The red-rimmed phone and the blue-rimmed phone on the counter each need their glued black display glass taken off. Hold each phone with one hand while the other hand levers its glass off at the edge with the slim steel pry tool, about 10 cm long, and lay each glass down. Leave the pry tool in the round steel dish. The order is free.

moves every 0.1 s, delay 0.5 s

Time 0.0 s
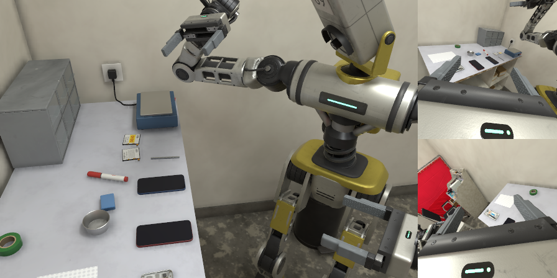C534 R489570445453529417418522553110e486612525 L560618362419507558558502581110e643658373

hold
R500502500 L500502500
R500507500e500507500 L500507500e500507500
R500514500e500513501 L500514500e500514500
R500520500e500519500 L500520500e500520500
R500524500e499526497 L500524500e501522501
R500526500e499528496 L500526500e501523502
R500523500e500524498 L500523500e500522501
R500521500e500521500 L500521500e500521500
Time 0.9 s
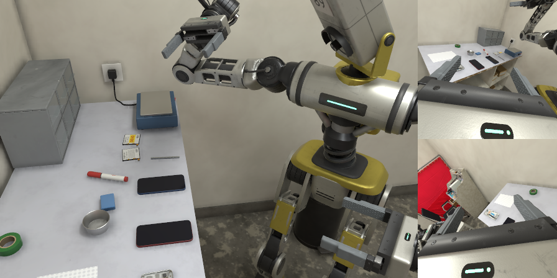C534 R489574445453529417418522553110e486615524 L560622362419507558558502581110e644661373

R500520500e500520501 L500520500e500521499
R500522500e500522500 L500522500e500522500
R500522500e500522500 L500522500e500522500
R500522500e500522500 L500522500e500522500
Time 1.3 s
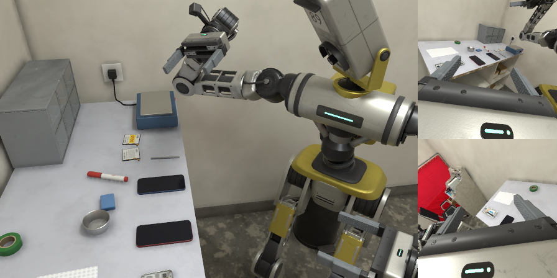C534 R489585445453529416418522553110e486626523 L560633362419507558558502581110e644670374

R500522500e500521500 L500521500e500521500
R500521500e500521500 L500521500e500520500
R500519500e500518501 L500519500e500519499
R500518500e500517502 L500519500e499520499
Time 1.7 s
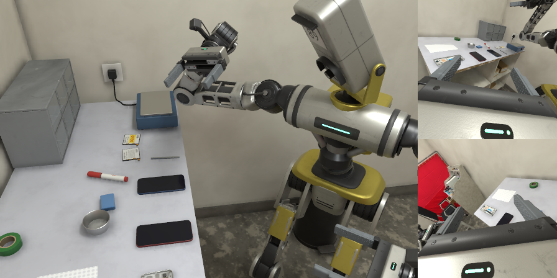C534 R489593445453529417418522553110e486635523 L560641362419507558558502581110e644680374

R500516500e501514504 L500516500e498519498
R500511500e502509505 L500511500e498515497
hold
hold
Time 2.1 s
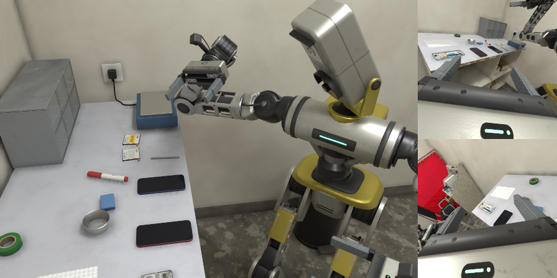C534 R489602445453529417418522553110e486644523 L560650362419507558558502581110e644689374

hold
hold
hold
R497511492502502492495
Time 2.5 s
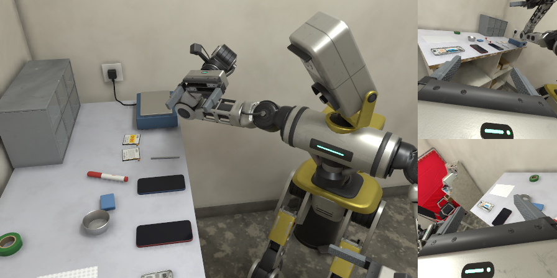C534 R489607445453529417418522553110e486648525 L560655362419507558558501581110e643695373

R494521483504503482490
R491530474506505475500
R490535470508507471500
R489537469512509472500e524423521
R489535471514509476500
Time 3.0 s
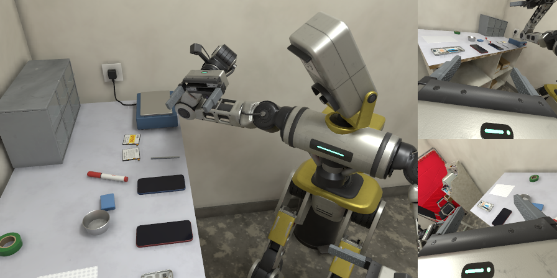C534 R488609443454532417420525554105e487647525 L560655362419507558558502581110e643695373

R489536470516510481500
R489538471518511486500
R490541472519511492500e503449446
R490543475518511496500e500464441
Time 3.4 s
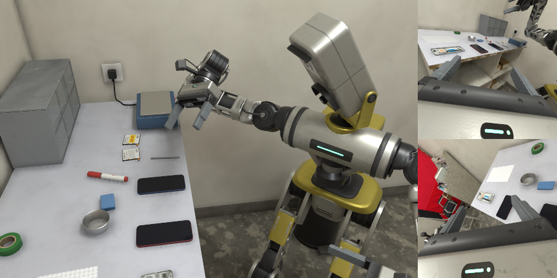C534 R484621433462554425437544564100e494625534 L560655362419507558558502581110e643695373

R489544478517511500500e499475440
R489544480516511504500e494489440
R490544481515510507500e488503441
R490544483513510508500e486513444
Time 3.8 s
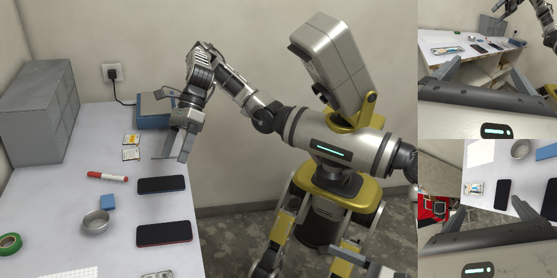C534 R479636421469579447460539583100e498596519 L560655362419507558558502581110e643695373

R492536487510509507500e489516454
R494526491507507506500e493515466
R497514495504503504500e496510481
hold
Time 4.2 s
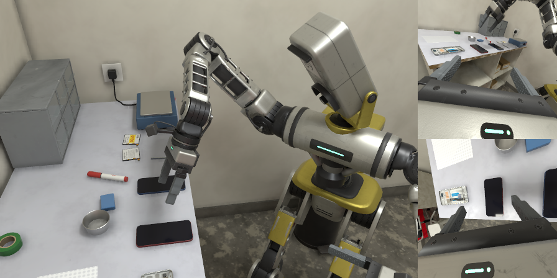C534 R474655412461589475475516595100e496591493 L560655362419507558558502581110e643695373

R500500499500500500500
R501500500
R501501500500500500495
R500507502e495506502
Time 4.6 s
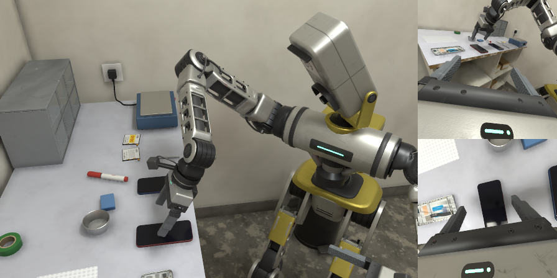C534 R471669407451587493486500599100e492597478 L560655362419507558558502581110e643695373

R499514504500500500495e490514504
R498519506e490515504
R499520505500499500500
R500518504
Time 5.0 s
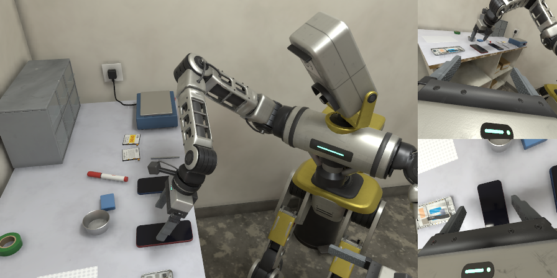C534 R471670406450587493486500599097e492597477 L560655362419507558558502581110e643695373

R500515502
R500509501
R500504500
hold
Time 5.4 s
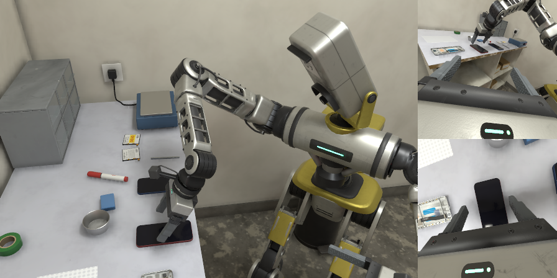C534 R471676408450586493486500599090e489602478 L560655362419507558558502581110e643695373

hold
hold
R500501500
R500502500
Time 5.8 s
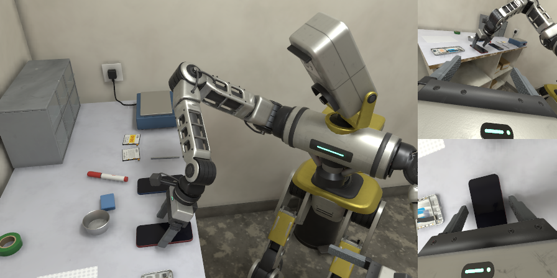C534 R471681409450586493485500599090e488603478 L560655362419507558558502581110e643695373

R500503500
R500503500
R500504500
R500504500
R500503500
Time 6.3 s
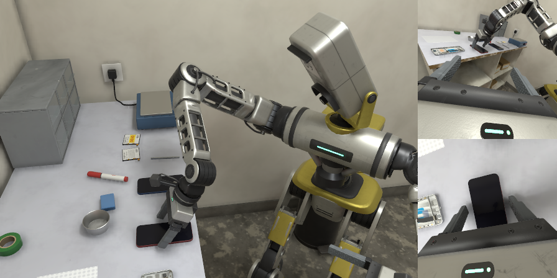C534 R471681409450586493485500599090e488603478 L560655362419507558558502581110e643695373

R500503500
R500504500
R500505500
R500500500
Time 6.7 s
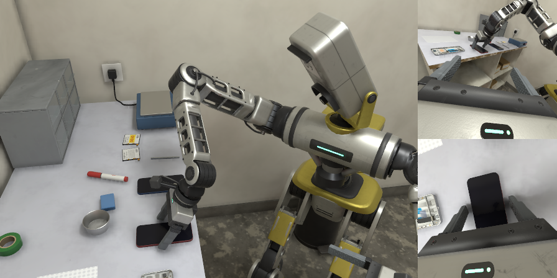C534 R471683409450586493485500599090e488604477 L560655362419507558558502581110e643695373

hold
hold
hold
hold
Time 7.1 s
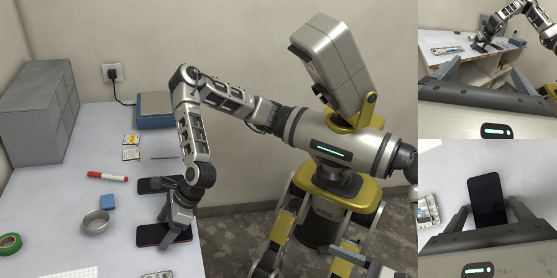C534 R471683409450586492485500599090e488604477 L560655362419507558558502581110e643695373

hold
R500500501500501499470
hold
hold
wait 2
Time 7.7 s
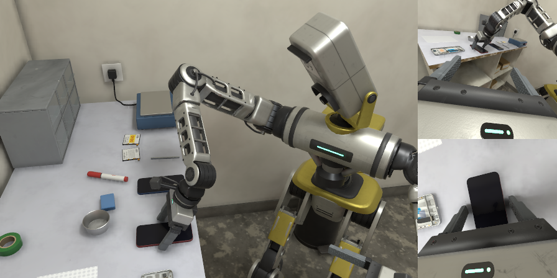C534 R471683409450586493485500599090e488604477 L560655362419507558558502581110e643695373

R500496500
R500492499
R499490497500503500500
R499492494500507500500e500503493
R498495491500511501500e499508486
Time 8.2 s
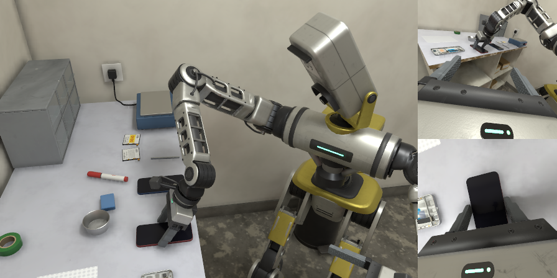C534 R471683409451587493486500599071e488604477 L560655362419507558558502581110e643695373

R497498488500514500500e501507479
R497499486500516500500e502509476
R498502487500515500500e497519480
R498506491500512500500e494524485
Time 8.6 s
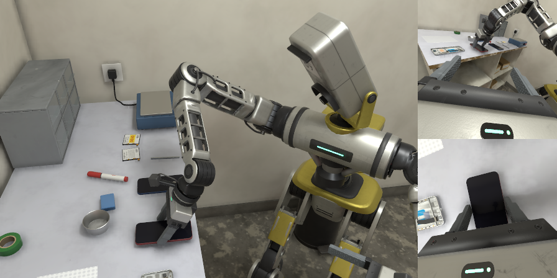C534 R471680407451587496493500600071e488604476 L560655362419507558558502581110e643695373

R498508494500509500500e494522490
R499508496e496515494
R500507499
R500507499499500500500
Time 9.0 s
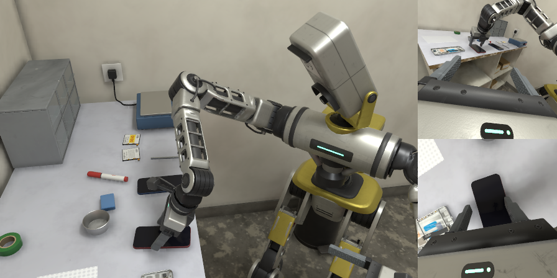C534 R470680402451587506512500599072e488609467 L560655362419507558558502581110e643695373

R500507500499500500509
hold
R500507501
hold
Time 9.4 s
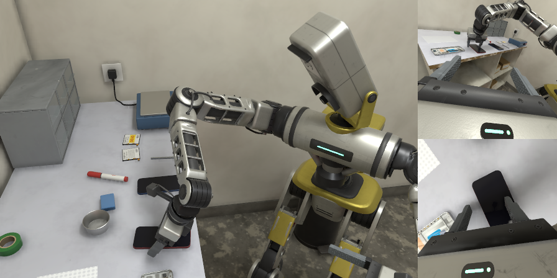C534 R469681401451587511521499598074e486615464 L560655362419507558558502581110e643694373

hold
hold
R500493501
R499478503499499499503
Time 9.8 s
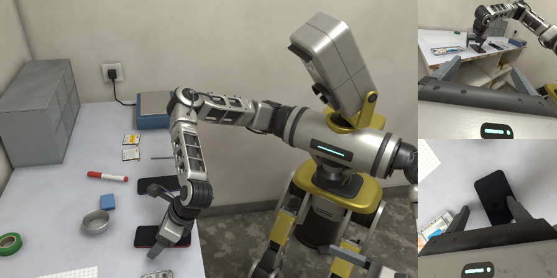C534 R469681401451586511521499598083e487615463 L560655362419507558558502581110e643695373

R498464513498497500500
R498463526499495500504e494487536
R496474540500493500500e491494548
R494486548500492500505e492498557
R494493553500491500500
R494494554500491500505
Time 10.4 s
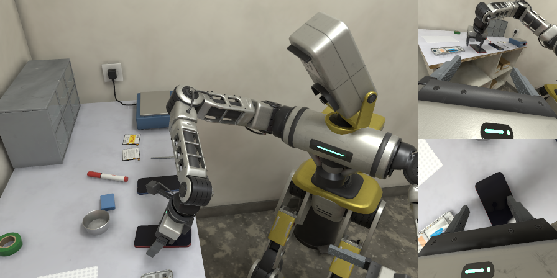C534 R469675402451587510520499598086e487611468 L560655362419507558558502581110e643695373

R495497554501491499500
R495499553501491499500
R494504552501491500500
R495509550500491500500
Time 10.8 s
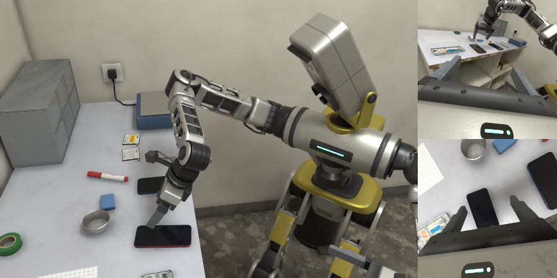C534 R467666419450587504509501600095e484610491 L560655362419507558558502581110e643695373

R497513540501493500500
R498514527501496500500
R498509513
R499504505
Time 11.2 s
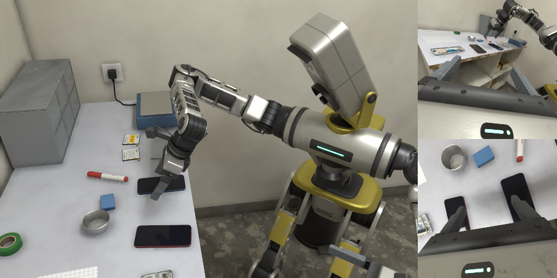C534 R465664442451587497495501600100e485623518 L560655362419507558558502581110e643695373

hold
hold
R501498489500501500500
R503496476500502500500
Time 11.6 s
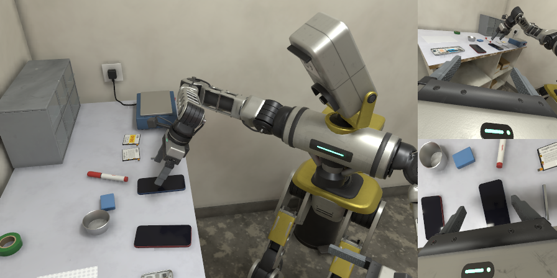C534 R464669457451587493486501599100e490640531 L560655362419507558558502581110e643695373

R505493463500503500500
R506493456500503500500e488453456
R506493453500503500500e491459449
R507494452500503500500e495466447
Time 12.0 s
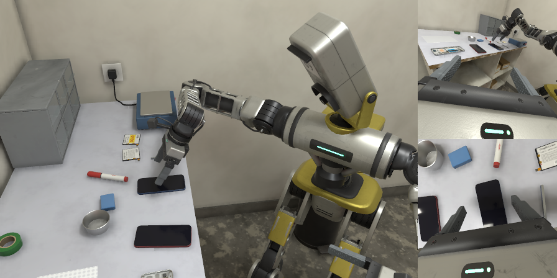C534 R464669454451587493487500599100e489638530 L560655362419507558558502581110e643695373

R507495451499503500500
R507498451499503500500
R506502453499503500500
R506506456500503500500
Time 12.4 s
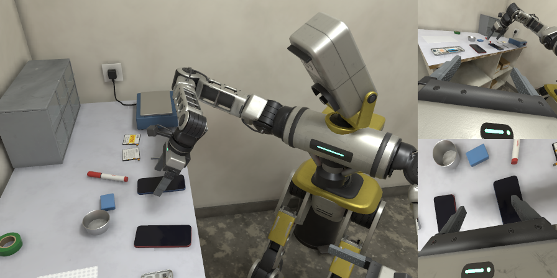C534 R467666436450587497492499600100e484619512 L560655362419507558558502581110e643695373

R505509465500502500500
R503510477
R501507490499500500500
R500502497
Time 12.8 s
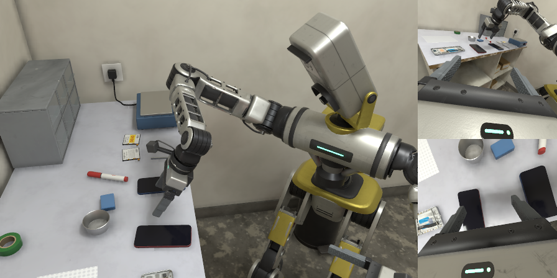C534 R469666415451587499497500600100e484608489 L560655362419507558558502581110e643695373

R500500500
hold
R500502500500500500494
R500510501e497507499
